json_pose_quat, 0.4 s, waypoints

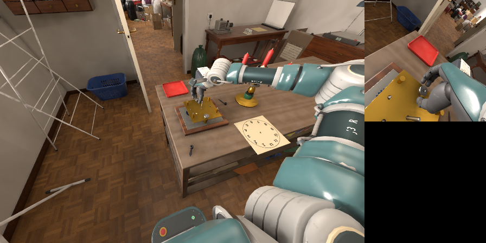R 579 -278 931, 0 0 -100, 100 9 0, 32, tips 15 23 124, 24 70 125, 6 70 125, -10 41 62, -22 40 55. Base. Head -20 50. Camera 125 -31 1353, 60 -22 -77, -34 -94 0
{"arm": {"position": [0.579, -0.278, 0.931], "rotation": [0.002, -0.673, -0.740, 0.000], "gripper": 0.032, "thumb": [0.015, 0.023, 0.124], "index": [0.024, 0.070, 0.125], "middle": [0.006, 0.070, 0.125], "ring": [-0.010, 0.041, 0.062], "little": [-0.022, 0.040, 0.055]}, "base": [0.000, 0.000, 0.000], "head": [-0.348, 0.874]}

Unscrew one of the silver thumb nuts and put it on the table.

{"arm": {"position": [0.579, -0.278, 0.933], "rotation": [0.002, -0.744, -0.668, 0.004], "thumb": [0.015, 0.022, 0.124], "index": [0.023, 0.071, 0.125], "middle": [0.006, 0.071, 0.125], "ring": [-0.010, 0.041, 0.065], "little": [-0.021, 0.039, 0.058]}}
